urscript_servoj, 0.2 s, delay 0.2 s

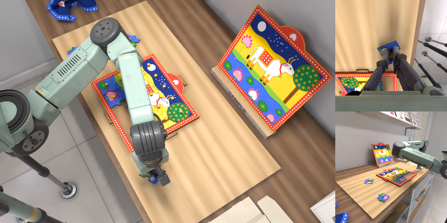R joints -22 102 73 125 71 96 -15, 500 -254 900, 0 -1 -100, -100 1 0, 9. Torso joints 592. Base. Camera 406 -505 1764, 24 41 -88, 87 -50 0
servoj([-0.3843, 1.7784, 1.2821, 2.1794, 1.2392, 1.6766, -0.2643])
rq_move(236)
set_torso([0.592])
set_base([0.000, 0.000, 0.0000])

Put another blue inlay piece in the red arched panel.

servoj([-0.7021, 1.7302, 1.2027, 2.3393, 1.1956, 1.7155, 0.6279])
rq_move(255)
